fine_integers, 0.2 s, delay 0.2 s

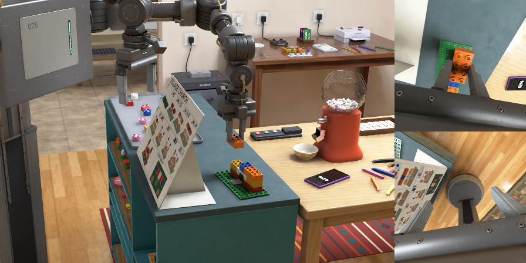R 456 -39 362, 0 0 -100, 0 -100 0, 110. L 540 363 127, -1 0 -100, 62 79 0, 30. Base. Camera 1295 -1184 803, -47 81 -36, 86 51 2
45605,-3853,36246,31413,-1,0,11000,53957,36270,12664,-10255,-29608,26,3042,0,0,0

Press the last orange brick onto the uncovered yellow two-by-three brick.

45561,-3803,36272,31414,-1,1,11000,56461,34598,11534,-10089,-29683,35,24,5,1,-3
